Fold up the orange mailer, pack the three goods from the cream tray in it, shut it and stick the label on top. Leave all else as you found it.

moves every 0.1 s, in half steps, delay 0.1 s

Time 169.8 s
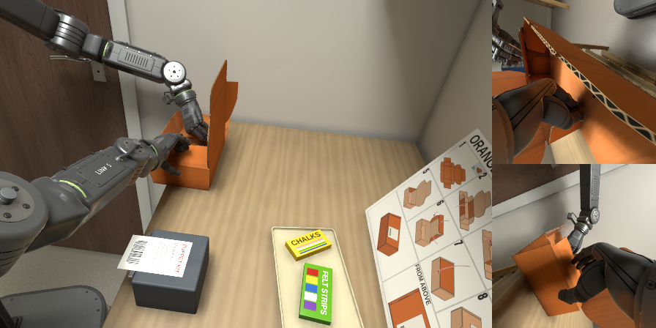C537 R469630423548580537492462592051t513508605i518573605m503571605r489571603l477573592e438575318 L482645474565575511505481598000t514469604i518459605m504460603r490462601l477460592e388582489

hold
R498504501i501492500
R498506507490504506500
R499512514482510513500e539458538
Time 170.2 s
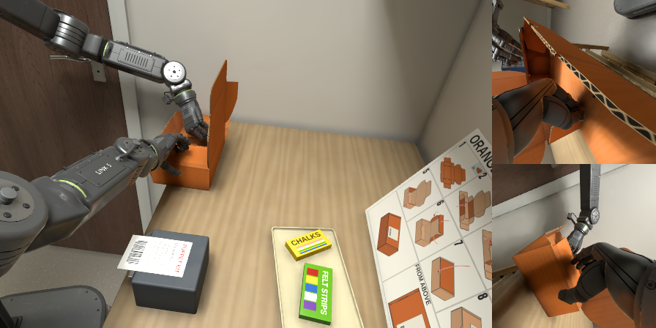C537 R469630423547580536492463592051t513508605i518571605m503571605r489571603l477573592e439575318 L482645474565575511505481598000t514469604i518459605m504460603r490462601l477460592e388582489

R496520524473514520500i500493500
R496524529470514523500
R496522524476512518500
Ri501499500
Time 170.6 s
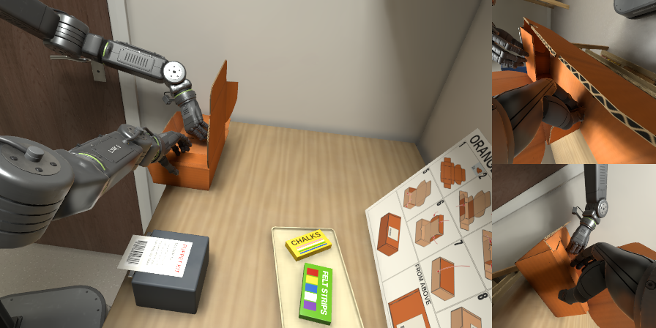C537 R468632427540589522502475597048t513508605i517566605m503571605r489571603l477573592e446567328 L482645474565575511505481598000t514469604i518459605m504460603r490462601l477460592e388582489

Ri501500500
R500510500494500502500i502501500
hold
Ri502500501
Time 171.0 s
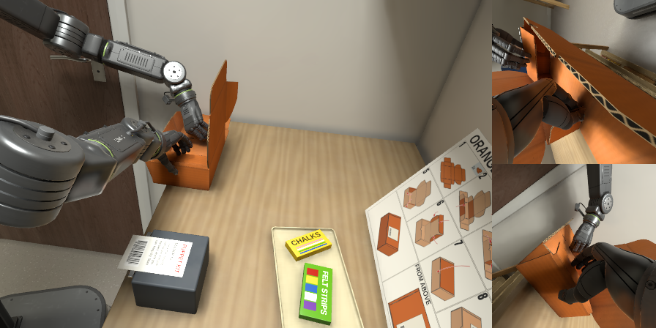C537 R468633427539590519504477597049t513508605i517569605m503571605r489571603l477573592e447565330 L482645474565575511505481598000t514469604i518459605m504460603r490462601l477460592e388582489

Ri502500501
hold
R500508503494502502500i502499500
R502510506487506506500
R502512509479508510500
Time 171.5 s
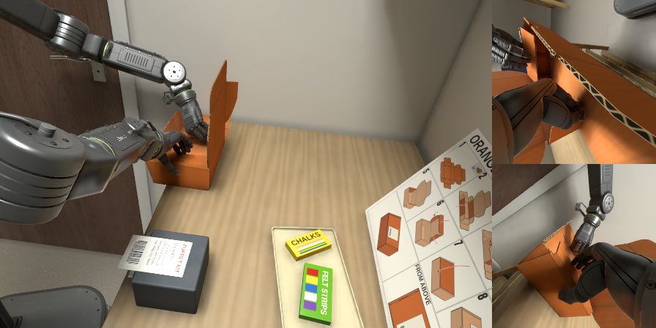C537 R468633427539590518504478598050t513508605i517571605m503571605r489571603l477573592e448564331 L482645474565575511505481598000t514469604i518459605m504460603r490462601l477460592e388582489

R505512509473510512500i502498500
R505514509467510517500
R508518506464512522500i502496501
R508518504465510521500
